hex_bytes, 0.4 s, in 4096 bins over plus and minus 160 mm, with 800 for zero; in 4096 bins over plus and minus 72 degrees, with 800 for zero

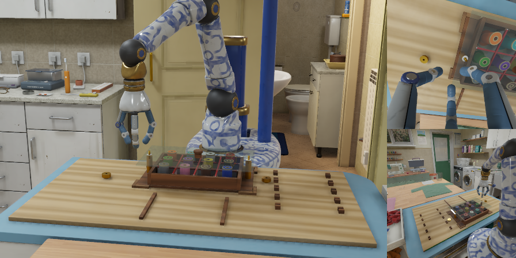R -161 376 1312, 2 100 1, 90 -1 -44, 39, tips 0 -28 146, 24 14 147, -24 13 146. Base. Camera 501, 0 25 97, 100 -1 0

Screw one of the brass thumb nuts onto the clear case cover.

6554C2A0F803803786B89800800800800800800800800800800800800
